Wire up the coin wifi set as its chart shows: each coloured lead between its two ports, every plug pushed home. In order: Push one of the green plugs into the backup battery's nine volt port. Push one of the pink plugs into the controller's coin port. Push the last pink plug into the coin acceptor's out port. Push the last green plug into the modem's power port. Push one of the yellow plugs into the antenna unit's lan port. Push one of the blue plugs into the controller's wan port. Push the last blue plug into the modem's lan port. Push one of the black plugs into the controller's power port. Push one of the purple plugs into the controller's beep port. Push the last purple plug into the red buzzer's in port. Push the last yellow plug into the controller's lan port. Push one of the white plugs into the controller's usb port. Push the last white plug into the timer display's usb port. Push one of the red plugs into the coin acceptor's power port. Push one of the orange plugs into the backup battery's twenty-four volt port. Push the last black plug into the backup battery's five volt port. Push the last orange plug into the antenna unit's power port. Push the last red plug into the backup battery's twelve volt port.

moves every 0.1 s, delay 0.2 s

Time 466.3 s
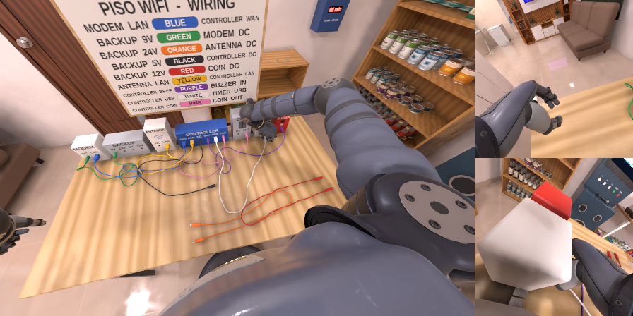C554 R542651390500599510600500504012t515533624i524561625m506558625r490540563l479539557e567561341 L366611277489593534595500532022t514472624i523435625m507434625r490460566l478461559e368551195 E474554

Rr500500497l500500498
Rt501516495i499492497m499492496l500500498
R500501499t503524490i498488495m499488494r500501497l500501498
R500498498t503526490m499487494l500501498
R501494496t503527489r500501498
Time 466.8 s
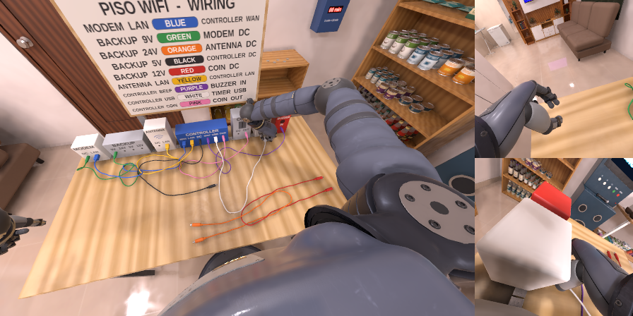C554 R542651390500600510600500504011t515532624i524560625m506557625r490540559l479540553e567561341 L366611277489593534595500532022t514472624i523435625m507434625r490460566l478461559e368551196 E474554

R501490494501499500500i498488496r500501499l500501499e506490500
R501487490502498500500
R501486486504497500500
R501486482506495501500m498486493r500501499l500500499
R500486478508494501500
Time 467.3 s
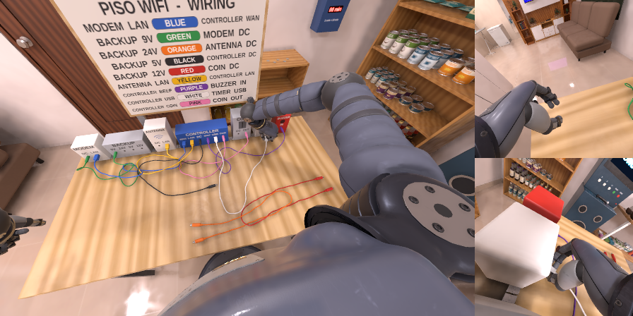C554 R542646386500599513600500507011t515533624i524560625m507558625r490541557l478542551e572556340 L366611277489594534595500532022t514472624i523435625m507434625r490460566l478461559e368551195 E474554

R500487476508494502500
R500488478508494502500
R500491484506495501500
R500494490504497501500
R500497495
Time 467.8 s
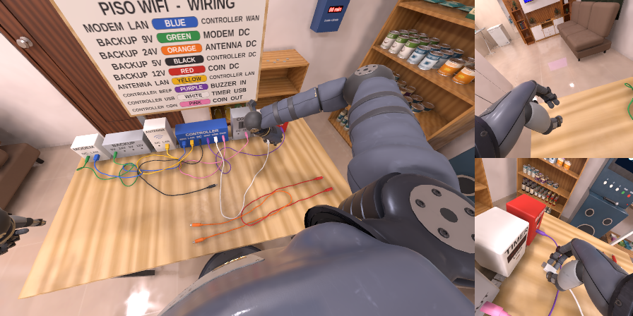C554 R542640376495596527598500518010t514533624i524560625m505557625r490542556l478542551e582551337 L366611277489593534595500532022t514472624i523435625m507434625r490460566l478461559e368551195 E474554

hold
hold
hold
R499506502496501499500t505526490i497487495r499501500
R499512505491502498500
R499518508488503497500
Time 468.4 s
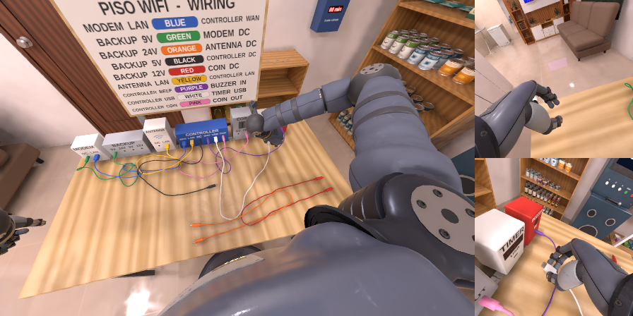C554 R542639374494596528598501519010t514533624i524560625m505557625r490542556l478542551e583551337 L366611277489593534595500532022t514472624i523435625m507434625r490460566l478461559e368551195 E474554

R498520509487503497500
R498519506490503498500
R499515503495502499500
R500511500
R501508500499500500500
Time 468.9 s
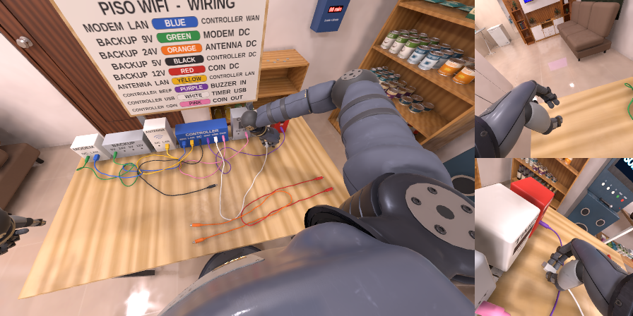C554 R541648377499600509599500514010t515533624i523560625m504557625r489543556l478542551e575555339 L366611277489594534595500532022t514472624i523435625m507434625r490460566l478461559e368551195 E474554

Rt503526490m501487493
hold
hold
Rt502520493i499490497m499490495
R500499500t500507498i500497499m499497499
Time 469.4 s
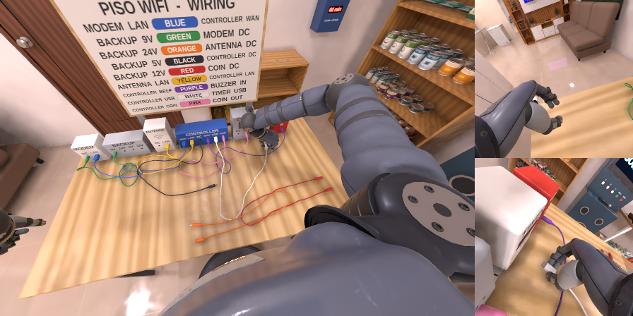C554 R541651377499600507599500513011t515533624i523560625m507557625r489543556l478542551e573558340 L366611277489593534595500532022t514472624i523435625m507434625r490460566l478460559e368551195 E474554

Rt500499500i500501500m499501500
Rt500498500i499502500m500502500
Rt500497500i499503500m500503500
Rt500497500i500504500m500504500
Rt500495500i501506500m500508500r500498503l501499504
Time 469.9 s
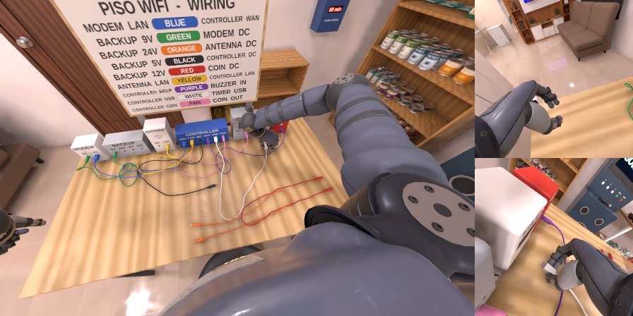C554 R541651377499600507599500513015t515530624i523562625m506559625r489543556l478542551e573557340 L366611277489593534595500532022t514472624i523435625m507434625r490460566l478461559e368551195 E474554

Rt500497500i501503500r501497504l500499503
Ri501502500r500498506l501498505
Rm500502500l500499503
R500500500501501500500r500500503
R500500499501507500500r500500502l500500502
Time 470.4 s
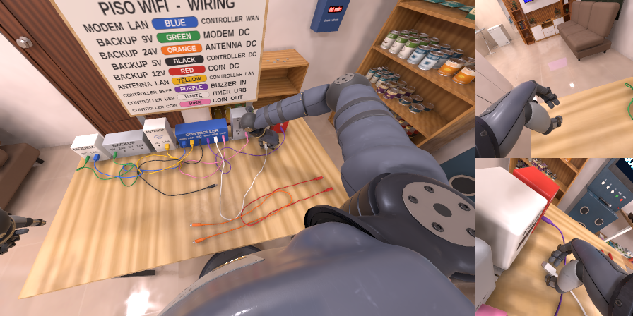C554 R541651377499600507599500513026t515526624i523567625m506567625r490540560l478540554e573557340 L366611277489593534595500532022t514472624i523435625m507434625r490460566l478461559e368551195 E474554

R499500498500513500500r500500502
R499501499500513500500r500500502l501500502
R499503499500510500500r500500502
R500502499500506500500l501500501
Rl500500501
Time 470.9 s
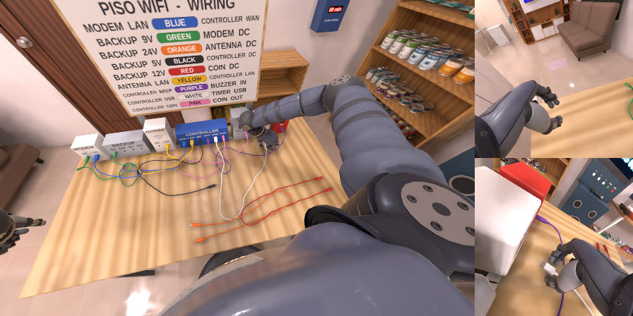C554 R541651377500600508600500499027t515526624i524568625m506568625r490540564l478539558e571559340 L366611277489593534595500532022t514472624i523435625m507434625r490460566l478461559e368551195 E474554

hold
hold
Rt500505500i500496500m500496501
hold
Ri500496500m500496500
Rt500504500i500496500m500495500
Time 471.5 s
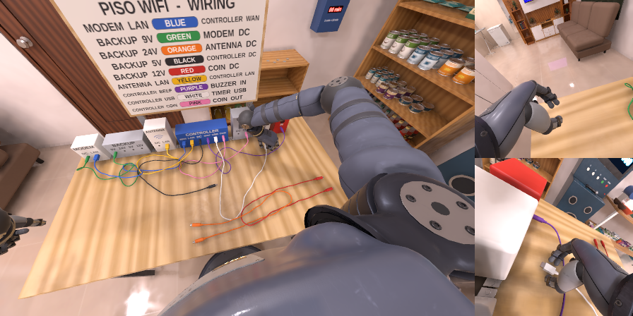C554 R541651377501600508600499494025t515527624i524567625m506567625r490540566l478539559e571559340 L366611277489593534595500532022t514472624i523435625m507434625r490460566l478461559e368551195 E474554

Rt500504500i500496500m500495500
Rt500504500i500496500m500496500
Rt500499500i499500500m500495500
Rt500503499i500499499m500499499
Rt501509498i499496499m500498499r500500499l501500499
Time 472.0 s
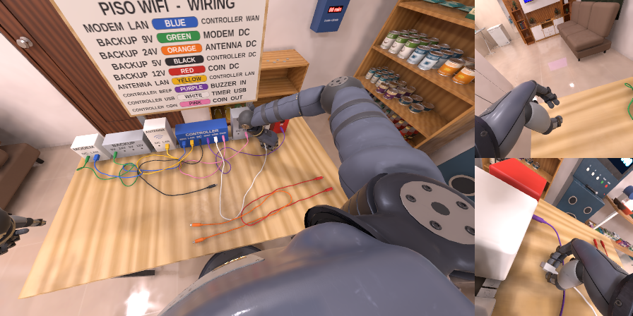C554 R541651377501600508600499494014t515532625i524561626m507561625r490540566l478539559e571559340 L366611277489593534595500532022t514472624i523435625m507434625r490460566l478461559e368551195 E474554

Rt501515495i499494498m499496498r500500497l501500497
Rt501515495i499493498m499494498
Rr500500497l501500497
Ri499492498r500500497
Rl500500498
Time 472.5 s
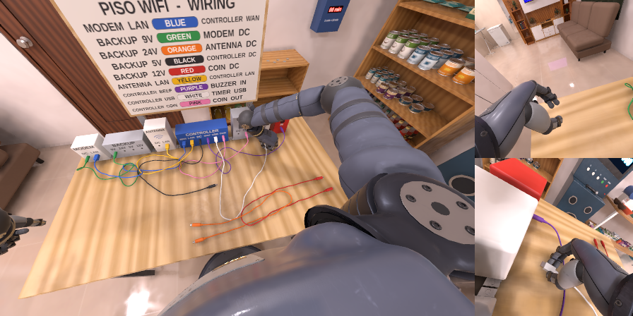C554 R541651377501600508600500494011t515534624i523561625m506561625r490540563l479539557e571559340 L366611277489593534595500532022t514472624i523435625m507434625r490460566l478461559e368551195 E474554

Rt502513496r500500497l500500498
R500500500t502520493i498489496m500490496l500500498
R500498500t503526490i498486495m500488495r500501497l500501498
R500493500501499500500t503526489m499488494
R500487499502498500500t503526489i498486495m499487495r500501498l500501499
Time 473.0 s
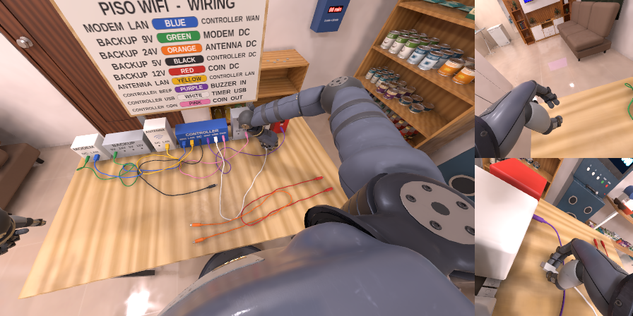C554 R541651377501600508600500494011t515534624i524560625m506560625r490540559l479540553e571559340 L366611277489593534595500532022t514472624i523435625m507434625r490460566l478461559e368551195 E474554

R501484497505495500500m499487494r500501499l500501499e509486499
R502483496508491501500
R502483495509488501500
R503484494510487501500r500501499l500501499
R502487494509489501500
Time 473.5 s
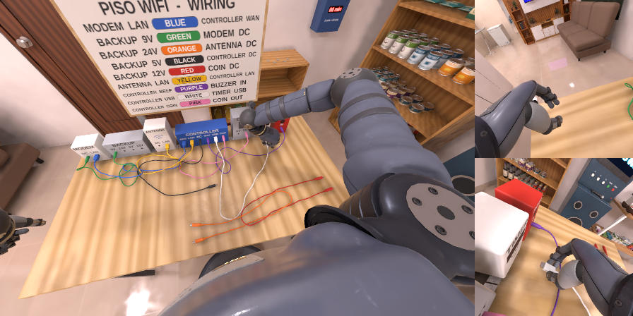C554 R541643375499598518600500506010t515535624i524560625m507560625r490541557l478541552e577553339 L366611277489593534595500532022t514472624i523435625m507434625r490460566l478461559e368551195 E474554

R502491496507492501500
R501495498504495501500
R500498499
hold
hold
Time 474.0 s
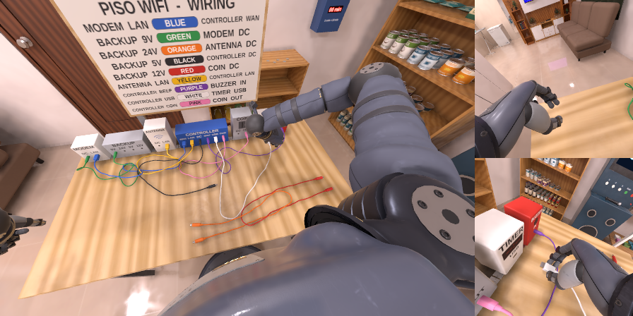C554 R542639374494596528598500519010t515535624i524560625m507560625r490542556l478542551e583550337 L366611277489593534595500532022t514472624i523435625m507434625r490460566l478461559e368551195 E474554

R498501508496501499500t504526489i497486494r499501500
R496502517492501498500
R494504525489502498500
R493505528488502497500
R493504526490502498500
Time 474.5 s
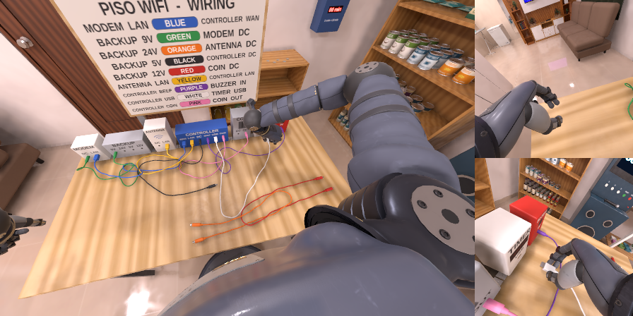C554 R540640380496598519598500518010t515535624i524559625m507560625r490543556l478542551e578551339 L366611277489593534595500532022t514472624i523435625m507434625r490460566l478461559e368551195 E474554

R494502521493501499500
R497501515
R499500511
R499500508500500500500
R498500507
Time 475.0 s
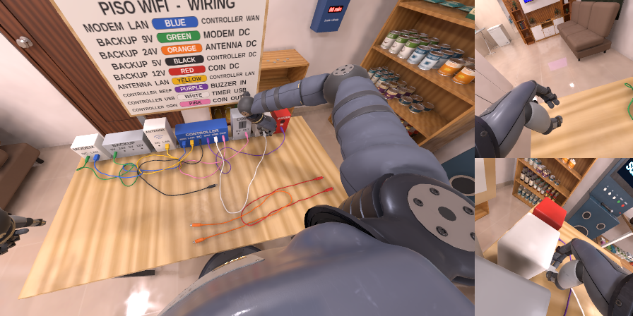C554 R538641389499600508599500516010t515535624i524560625m507560625r490543556l478542551e570553341 L366611277489593534595500532022t514472624i523435625m507434625r490460566l478461559e368551195 E474554

R498500506
R498499506
Rt506527489
R498500505
hold
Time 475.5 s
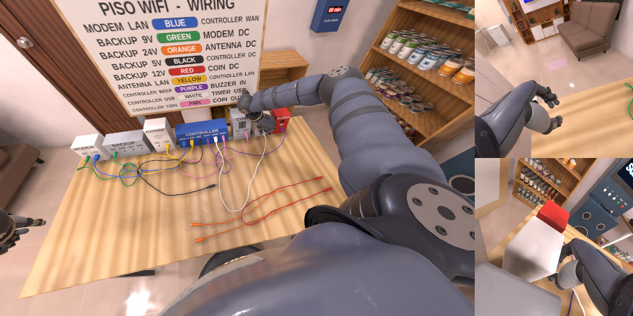C554 R538641392499600507599500515010t513535624i524559625m507560625r490543556l478542551e567554342 L366611277489593534595500532022t514472624i523435625m507434625r490460566l478461559e368551196 E474554

hold
hold
R498499505502500500500
R497499507503500500500
R496499508504500501500
R496499509504499501500t508527489
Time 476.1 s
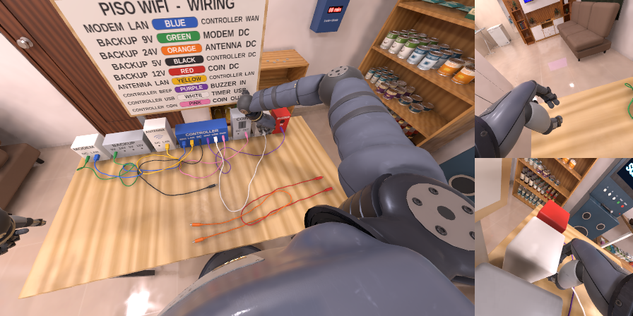C554 R538641392499600507599500515010t514535624i524559625m507560625r490543556l478542551e567554342 L366611277489593534595500532022t514472624i523435625m507434625r490460566l478461559e368551196 E474554

R496499509504499501500
R496500510504500501500
R496500510t505527488i498487495
R496501509503499501500
R496499508
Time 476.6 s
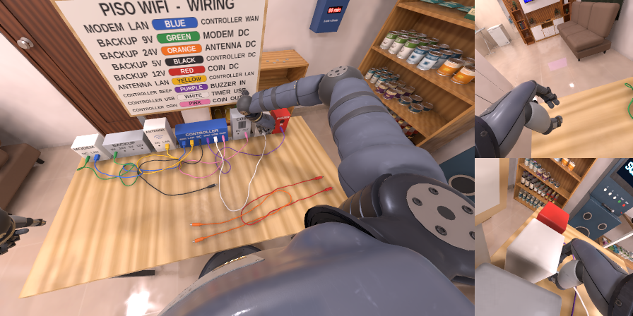C554 R537641394499599512599499515010t513535624i524559625m507560625r490543556l478542551e567554342 L366611277489593534595500532022t514472624i523435625m507434625r490460566l478461559e368551196 E474554

hold
hold
hold
R497499504t504514496i499493498m499493497
R498499502t501500500i500499500m500499500
R498499501t500498500i500501500m500501500
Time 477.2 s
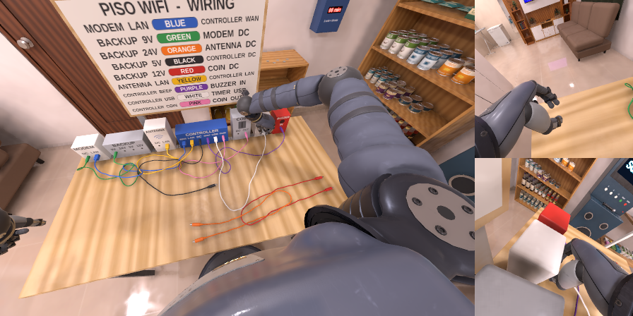C554 R537641394499599513599499515010t511535623i523560625m507560625r490543556l478542551e567554342 L366611277489593534595500532022t514472624i523435625m507434625r490460566l478461559e368551196 E474554

R498498501t500498500i500502500m500502500
R498495501t500497500i500503500m500503500
R499490499t500496500i500503500m500503500
R499481492i500503499m500502499
R500474484
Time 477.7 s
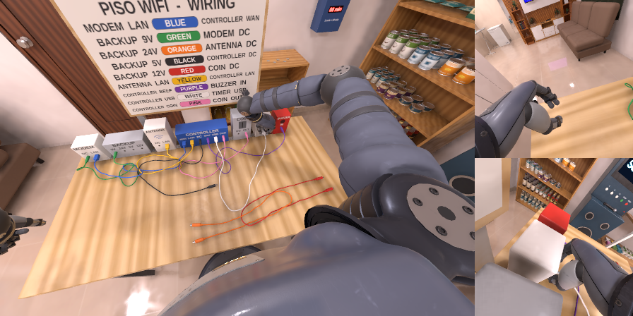C554 R537640393498599514599500516018t511531624i523564626m507565626r490543556l478542551e569553341 L366611277489593534595500532022t514472624i523435625m507434625r490460566l478461559e368551195 E474554

R501472474t501499500i500501500r500499502l500499501
R501475467500501501500t503499500r500500504l501497503e519481494
R500483470m500500501r500499505l501498506
R500491478t503499500r500499503l501499504
R500497489r501497504
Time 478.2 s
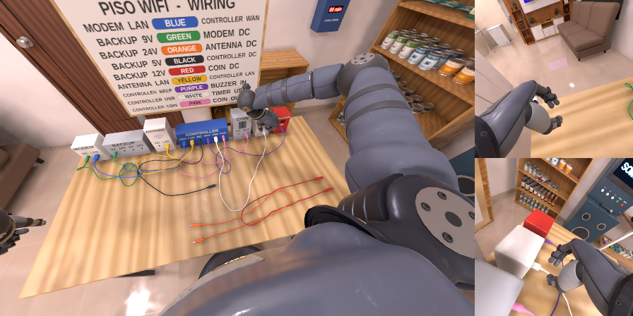C554 R537629383497599515599500516022t512529624i523566625m507566625r490542558l478541552e576545339 L366611277489593534595500532022t514472624i523435625m507434625r490460566l478461559e368551195 E474554

R500499497r500498503l500500502
Rr500499503
Rr500500502
Rl500500502
Rt500496502i500506502m499496497
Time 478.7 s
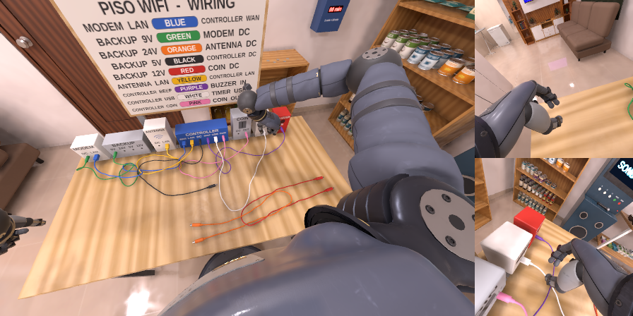C554 R537626377497599515599501515023t515528624i523566625m507566626r490540564l478540558e578544338 L366611277489594534595500532022t514472624i523435625m507434625r490460566l478461559e368551195 E474554

Rt500484503i498519503m499484486l501500501
Rt500471501i495530500m499477467l501499501
Rt500468498i495530497m500483457r500500501
Rt500476497i494521496m501494470
Rt500487497m501500486
Rm500500495
